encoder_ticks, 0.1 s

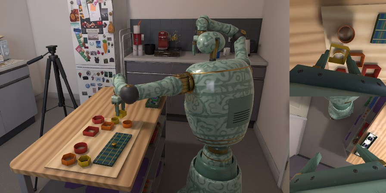R joints 150 34 -91 101 -95 134 -157, 387 -140 394, 0 0 -100, 0 100 0, 110. L joints 95 101 -85 117 122 -104 84, 359 501 84, 1 1 -100, -57 82 0, 52. Torso joints 225. Base. Camera -877 953 695, 83 -42 -36, -46 -89 -2
3758,2439,1012,3200,962,3578,263,110,3124,3193,1086,3381,3439,861,3004,52,225,0,0,2048

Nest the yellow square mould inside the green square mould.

3758,2439,1012,3200,963,3577,263,110,3103,3108,1117,3408,3442,841,3143,47,225,0,0,2048
